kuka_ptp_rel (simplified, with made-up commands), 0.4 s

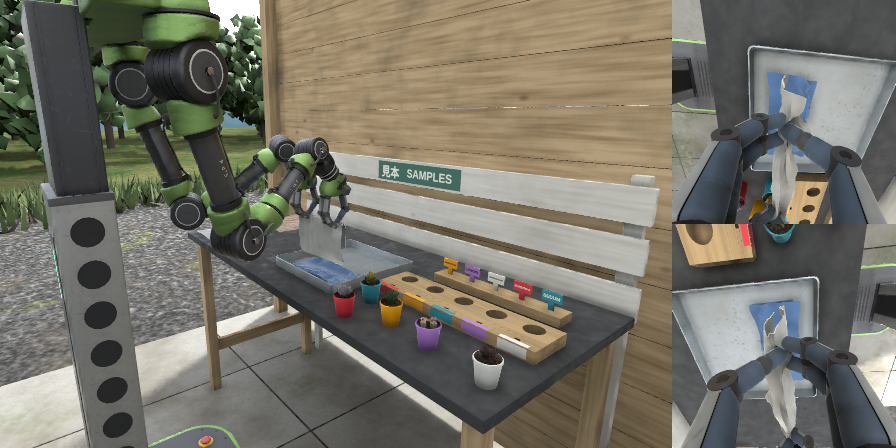R joints -20 11 117 -13 -87 -164, 538 -80 993, 4 1 -100, -100 -1 -4, 0, tips 0 -5 141, 12 6 144, -12 7 144. L joints -20 11 117 -14 -87 -164, 538 81 992, 4 0 -100, 100 1 4, 0, tips 0 6 142, 12 -5 144, -12 -5 144. Torso joints 654. Base. Camera -211 -1118 1320, 57 78 -25, 81 -59 -1

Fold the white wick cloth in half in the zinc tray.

R: PTP_REL {A1 -2.28, A2 -4.80, A3 6.25, A4 -1.55, A5 -2.33, A6 1.15}
L: PTP_REL {A1 -2.35, A2 -4.62, A3 6.08, A4 -1.48, A5 -2.66, A6 1.21}
